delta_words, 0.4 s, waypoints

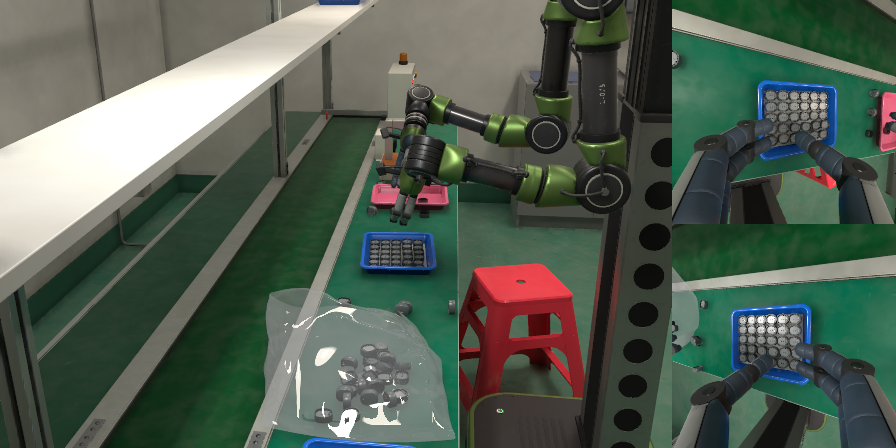R 155 585 1817, -29 89 -35, -3 36 93, 24, tips 0 -21 145, 12 20 146, -12 20 146. L 136 584 1594, -22 89 40, 17 -36 92, 24, tips 0 21 145, 12 -20 146, -12 -20 147. Base. Camera 749, -1 36 93, 100 2 0

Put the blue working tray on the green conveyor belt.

R down 46 open 1t500500500i500500500m500500500 L down 46 open 1t500499500i500499501m500500500 B500500500
